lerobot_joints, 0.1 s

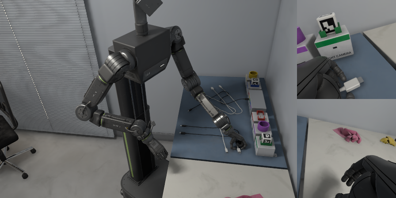R joints -34 31 -11 124 7 -42 48, 317 -197 106, 6 33 -94, 98 -17 0, 23, tips 13 22 105, 18 57 105, 3 57 105, -10 57 102, -23 59 92. L joints 18 6 -25 54 -23 -33 92, 571 160 -1, 29 -33 -90, -75 -66 0, 15, tips 14 -20 91, 14 -58 92, 5 -36 62, -9 -34 55, -18 -33 50. Torso joints 930. Base. Camera 981 -896 1152, -59 56 -58, 73 68 -9
{"right_j1.pos": -33.8, "right_j2.pos": 31.4, "right_j3.pos": -11.5, "right_j4.pos": 123.6, "right_j5.pos": 7.1, "right_j6.pos": -42.0, "right_j7.pos": 48.0, "right_grip.pos": 28, "right_thumb_x.pos": 12.6, "right_thumb_y.pos": 21.8, "right_thumb_z.pos": 104.7, "right_index_x.pos": 17.6, "right_index_y.pos": 56.8, "right_index_z.pos": 105.2, "right_middle_x.pos": 3.4, "right_middle_y.pos": 57.4, "right_middle_z.pos": 105.4, "right_ring_x.pos": -10.5, "right_ring_y.pos": 57.4, "right_ring_z.pos": 102.3, "right_little_x.pos": -23.0, "right_little_y.pos": 59.3, "right_little_z.pos": 91.8, "left_j1.pos": 17.7, "left_j2.pos": 6.3, "left_j3.pos": -24.8, "left_j4.pos": 53.8, "left_j5.pos": -22.9, "left_j6.pos": -33.3, "left_j7.pos": 92.2, "left_grip.pos": 18, "left_thumb_x.pos": 14.0, "left_thumb_y.pos": -19.9, "left_thumb_z.pos": 90.5, "left_index_x.pos": 14.1, "left_index_y.pos": -58.4, "left_index_z.pos": 91.7, "left_middle_x.pos": 5.2, "left_middle_y.pos": -36.3, "left_middle_z.pos": 62.2, "left_ring_x.pos": -8.5, "left_ring_y.pos": -33.7, "left_ring_z.pos": 55.1, "left_little_x.pos": -18.2, "left_little_y.pos": -32.7, "left_little_z.pos": 50.1, "t1.pos": 930.2, "forward.pos": 0.0, "left.pos": 0.0, "turn_left.pos": 0.0}

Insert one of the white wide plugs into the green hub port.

{"right_j1.pos": -33.7, "right_j2.pos": 31.4, "right_j3.pos": -11.5, "right_j4.pos": 123.6, "right_j5.pos": 7.1, "right_j6.pos": -42.1, "right_j7.pos": 48.0, "right_grip.pos": 28, "right_thumb_x.pos": 12.6, "right_thumb_y.pos": 21.8, "right_thumb_z.pos": 104.7, "right_index_x.pos": 17.6, "right_index_y.pos": 56.7, "right_index_z.pos": 105.4, "right_middle_x.pos": 3.4, "right_middle_y.pos": 57.4, "right_middle_z.pos": 105.4, "right_ring_x.pos": -10.5, "right_ring_y.pos": 57.4, "right_ring_z.pos": 102.4, "right_little_x.pos": -23.0, "right_little_y.pos": 59.3, "right_little_z.pos": 91.7, "left_j1.pos": 18.0, "left_j2.pos": 6.1, "left_j3.pos": -24.7, "left_j4.pos": 53.0, "left_j5.pos": -23.1, "left_j6.pos": -32.9, "left_j7.pos": 92.4, "left_grip.pos": 18, "left_thumb_x.pos": 14.2, "left_thumb_y.pos": -21.4, "left_thumb_z.pos": 90.4, "left_index_x.pos": 14.2, "left_index_y.pos": -57.9, "left_index_z.pos": 91.4, "left_middle_x.pos": 5.2, "left_middle_y.pos": -36.3, "left_middle_z.pos": 62.3, "left_ring_x.pos": -8.6, "left_ring_y.pos": -33.7, "left_ring_z.pos": 55.1, "left_little_x.pos": -18.0, "left_little_y.pos": -32.6, "left_little_z.pos": 50.1, "t1.pos": 930.2, "forward.pos": 0.2, "left.pos": 0.1, "turn_left.pos": 0.0}
